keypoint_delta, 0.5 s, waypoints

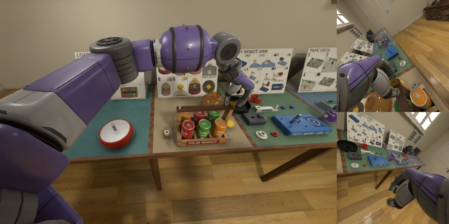R 498 213 -9, 0 100 0, 75 0 66, 22, tips 15 28 125, 23 65 125, 6 65 125, -10 40 66. L 257 284 348, -1 100 1, -99 -1 -11, 33, tips 15 -23 124, 24 -70 126, 6 -71 126, -10 -40 63. Base. Head 29 44. Camera 481, 0 69 72, 100 0 0

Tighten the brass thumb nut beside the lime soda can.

R500500500t500500500i500501501m500500500r500500500 L501500500526500455477499543t500500500i500500500m500500500r500500503 B500500500
